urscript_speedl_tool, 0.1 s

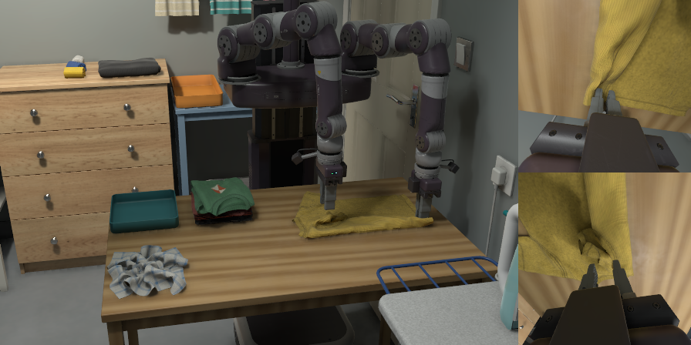R 184 716 1513, -1 100 1, 19 1 -98, 31. L 456 767 1532, 0 100 0, -19 0 98, 10. Base. Camera 792, 0 38 92, 100 1 0

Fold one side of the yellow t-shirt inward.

speedl(in_tool([0.000, 0.000, 0.000, 0.00, 0.00, 0.00]), a=5) # right
rq_move(172) # right
speedl(in_tool([-0.001, -0.009, -0.032, 0.00, 0.00, 0.00]), a=5) # left
rq_move(214) # left
set_base([0.000, 0.000, 0.00])
